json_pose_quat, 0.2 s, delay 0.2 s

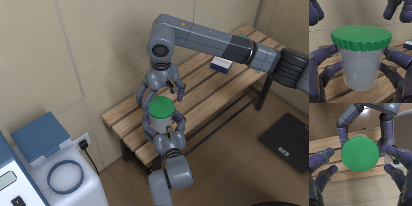R 681 50 690, 0 0 -100, 17 99 0, 110, tips 22 -64 176, 22 64 176, -22 64 176, -22 -64 176. L 679 51 601, 87 -47 -14, -47 -88 0, 77, tips 22 48 175, 22 -48 175, -22 -47 175, -22 48 175. Camera 162 512 1528, 49 -41 -77, -65 -76 -1
{"right": {"position": [0.681, 0.050, 0.690], "rotation": [0.000, 0.086, 0.996, -0.001], "gripper": 0.110, "thumb": [0.022, -0.064, 0.176], "index": [0.022, 0.064, 0.176], "middle": [-0.022, 0.064, 0.176], "ring": [-0.022, -0.064, 0.176]}, "left": {"position": [0.679, 0.051, 0.601], "rotation": [0.160, 0.731, -0.183, 0.638], "gripper": 0.077, "thumb": [0.022, 0.048, 0.175], "index": [0.022, -0.048, 0.175], "middle": [-0.022, -0.047, 0.175], "ring": [-0.022, 0.048, 0.175]}}

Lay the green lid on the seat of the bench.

{"right": {"position": [0.682, 0.049, 0.670], "rotation": [0.001, 0.085, 0.996, -0.001], "gripper": 0.097, "thumb": [0.022, -0.056, 0.176], "index": [0.022, 0.059, 0.176], "middle": [-0.022, 0.059, 0.176], "ring": [-0.022, -0.059, 0.176]}, "left": {"gripper": 0.063, "thumb": [0.022, 0.006, 0.163], "index": [0.022, 0.012, 0.152], "middle": [-0.022, 0.013, 0.151], "ring": [-0.022, -0.011, 0.152]}}
